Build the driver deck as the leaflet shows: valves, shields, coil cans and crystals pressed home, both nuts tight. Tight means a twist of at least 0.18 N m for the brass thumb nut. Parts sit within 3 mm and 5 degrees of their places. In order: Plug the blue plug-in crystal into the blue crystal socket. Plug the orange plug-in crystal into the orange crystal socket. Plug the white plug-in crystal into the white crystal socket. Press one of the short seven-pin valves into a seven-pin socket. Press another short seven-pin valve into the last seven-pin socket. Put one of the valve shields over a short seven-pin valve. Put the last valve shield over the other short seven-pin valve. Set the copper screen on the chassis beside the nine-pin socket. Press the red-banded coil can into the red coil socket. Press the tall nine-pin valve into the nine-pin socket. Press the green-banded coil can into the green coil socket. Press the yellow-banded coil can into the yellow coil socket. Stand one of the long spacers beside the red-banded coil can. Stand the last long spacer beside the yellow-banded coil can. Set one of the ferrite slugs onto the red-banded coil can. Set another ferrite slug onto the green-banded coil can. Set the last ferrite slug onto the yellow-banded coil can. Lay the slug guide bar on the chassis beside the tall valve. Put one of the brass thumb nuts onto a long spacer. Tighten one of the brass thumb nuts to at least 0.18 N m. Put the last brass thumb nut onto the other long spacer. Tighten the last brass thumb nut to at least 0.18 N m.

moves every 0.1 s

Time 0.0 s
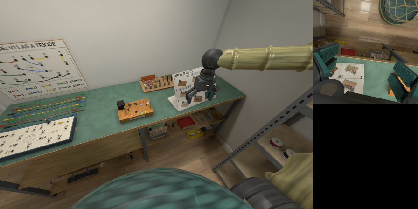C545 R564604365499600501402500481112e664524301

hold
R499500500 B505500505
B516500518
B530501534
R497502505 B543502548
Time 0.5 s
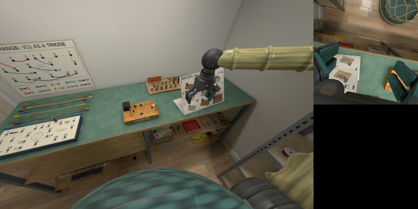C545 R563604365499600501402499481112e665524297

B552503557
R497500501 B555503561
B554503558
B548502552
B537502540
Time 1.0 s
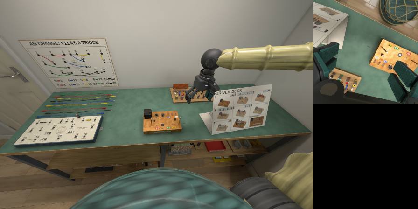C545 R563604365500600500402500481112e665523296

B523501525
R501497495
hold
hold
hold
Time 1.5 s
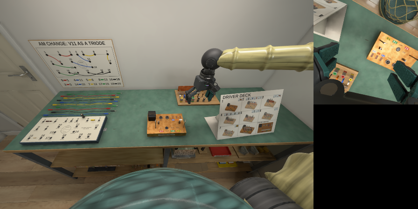C545 R564604365499600501402499481112e663524302

R499501502
hold
hold
hold
hold
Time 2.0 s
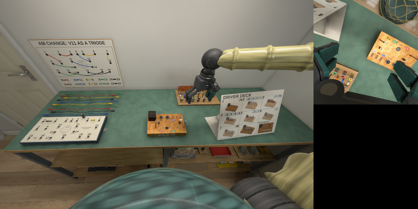C545 R564604365499600501402499481112e664524301

hold
R501503509500500500460
R501507520500501500460
R502513533500502500460
R503516543500502500460e484496523
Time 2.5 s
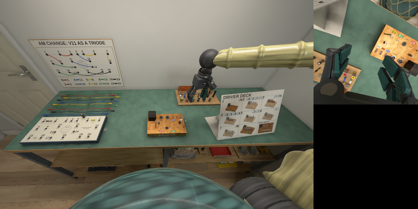C545 R565608376499600500402499483064e660522306

R504517549500503500460e481498527
R504518551501503500464e479499528
R504518551501503500500e478500529
R503518551501503500500e478501529
R503518551501504499500e477504530
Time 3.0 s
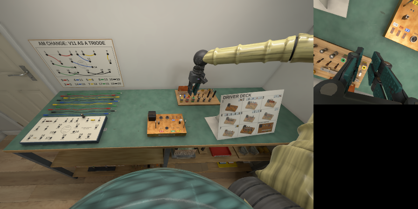C545 R567618404499600499401499488022e649522322

R504518551501504499500
R504520551501503500500
R503521550501503500500e476512529
R503525547502503500500e477516528
R503530543502503500500e477518527
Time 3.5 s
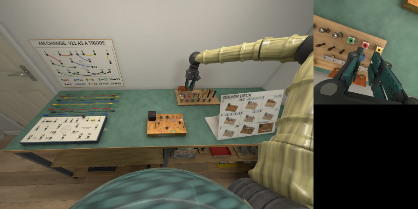C545 R569631431500600499400500495022e635527338

R503537534501503500500e479521525
R502540525501503500500e483521521
R500534513e490517514
R499523504e496511507
R499510500e499504502
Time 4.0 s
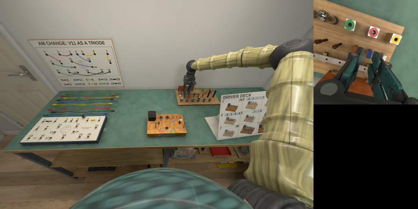C545 R570648440500600499400500498022e627537348

Re500501500
R499499500
hold
R499501499
R496509497
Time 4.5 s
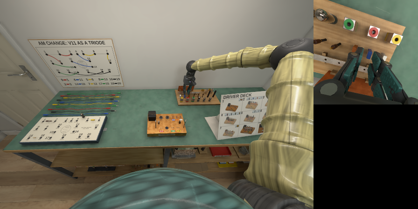C545 R570648440500600500400500498022e627537348

R494517496500501500500
R495521497501501500500
R497520498e500511504
R498512498e501508502
R500504499
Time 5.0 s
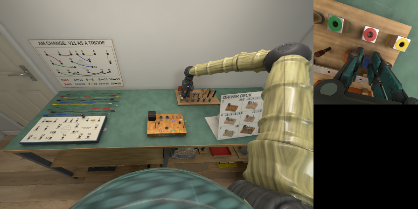C545 R568658439500600501400500499022e625541350

hold
R499499499500500500478
hold
hold
hold
R500498500
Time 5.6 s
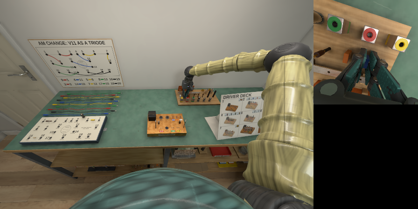C545 R568657439500600501400500499009e625541350

R500490500
R499480499
R496467495
R493459488e509480487
R488459478e511478484
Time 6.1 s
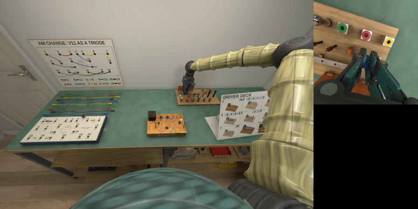C545 R567645436499600501400500499009e628534346

R483464469e509477484
R479472462e508478484
R477479458e507481485
R476485456e506484487
R475489455e503486490
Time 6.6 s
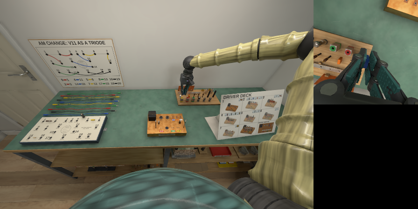C545 R556631416500600502400500499009e633523338

R474493454e501487492
R474496454e498488494
R474501453499500499500e497490496
R474505454
R476509457499499500500
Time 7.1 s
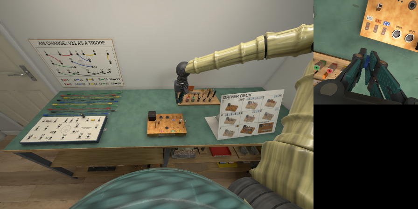C545 R542630391501600501400501499009e632516334

R478512460e492496504
R483516468
R488517478
R493515487
R496513493
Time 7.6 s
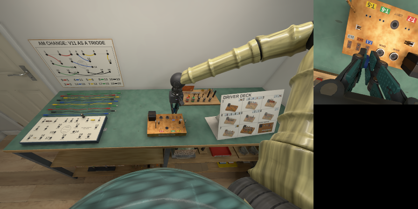C545 R534638376501600500400501498009e627515337

R498509497
R499505499
hold
hold
hold
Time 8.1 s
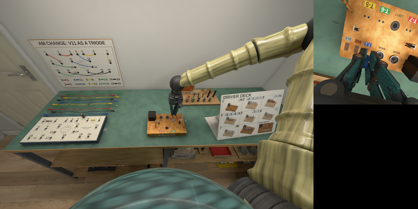C545 R534640375500600500400500498009e626515339

R501508499e501506503
R501516498e501510506
R501518498500500501500e499510506
R500515499e499507505
R500512499
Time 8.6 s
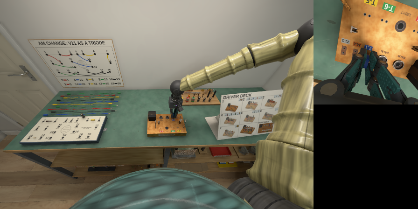C545 R534648375500600500400500498009e625519341

R500510499
R500509500
R500511500
R500510500
hold
hold
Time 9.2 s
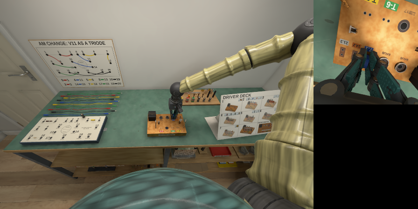C545 R534651375500600501400500498009e624520343

R500503500
R500500500500500500510
R500499500500500500507
hold
hold
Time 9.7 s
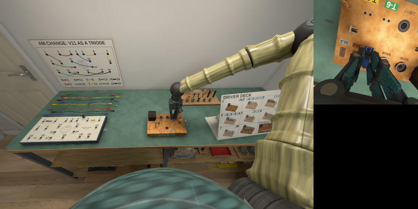C545 R534650375500600500400500498016e625520342

R499498500
R499491500
R500482500e507494492
R503474504e511493488
R508471511e513493486
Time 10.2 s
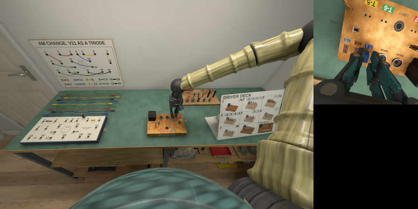C545 R535643376499600501400499498016e627518339

R515475524e514497487
R523481535499500500506e515503490
R527488540e513507494
R528493541e510508497
R528498541e507510500
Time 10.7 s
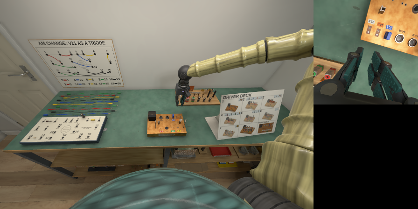C545 R547634394499600500400499498022e635519334

R527500541e503510503
R528502542501501499500e502510504
R528504542e500512507
R528507541500500499500e498513509
R527509541e496514510
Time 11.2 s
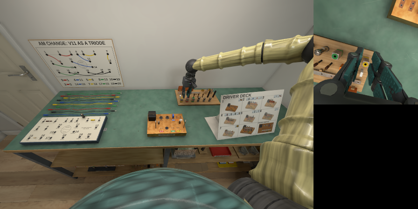C545 R563635417499600499400499498022e636526337

R526512540e495515511
R526516538e493516513
R524520535e492517514
R519524530e492519514
R512522519
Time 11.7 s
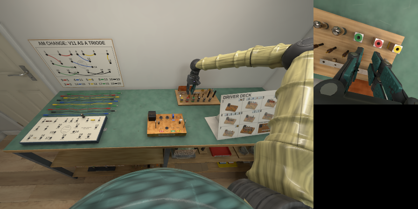C545 R577645437500600499400500498022e632536344

R505518508
R501509502
hold
hold
hold
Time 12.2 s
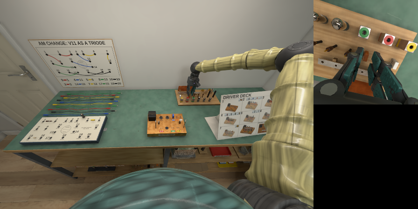C545 R578650439500600500400500498022e631538346

hold
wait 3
R498507500
R498515500501500500500
R499518500
R500515500
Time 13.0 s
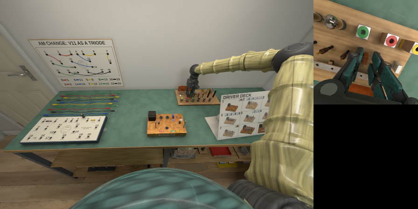C545 R578655439500600500400500498022e630540347

R500508499
hold
hold
R499499500500500500478
R499500500e503504499
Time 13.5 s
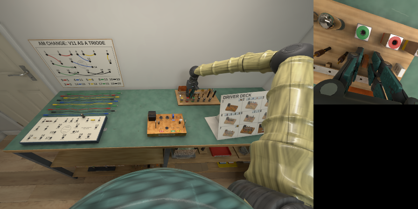C545 R578657439500600501400500498022e630541348

Re503504499
hold
R499498500
R499490500
R499480498
